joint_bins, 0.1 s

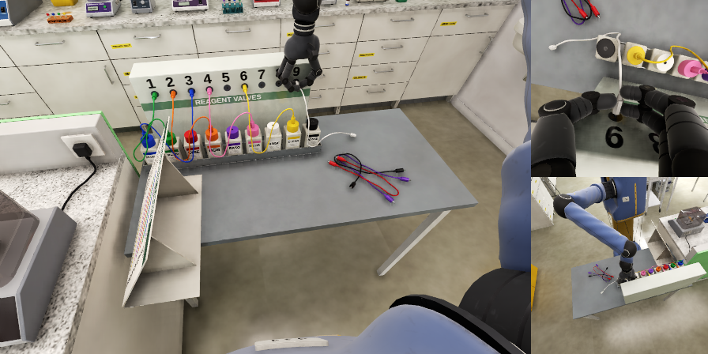R joints 117 36 -126 86 -72 22 44, 872 -332 1033, 0 0 -100, -6 100 0, 4, tips 0 -15 158, 15 10 160, -15 12 161. Torso joints 695. Base. Camera 132 -26 1506, 62 -16 -77, -25 -97 0

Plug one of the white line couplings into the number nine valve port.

128 128 128 128 128 128 128 0 128 128 128 128 128 128 128 128 128 128 128 128 128
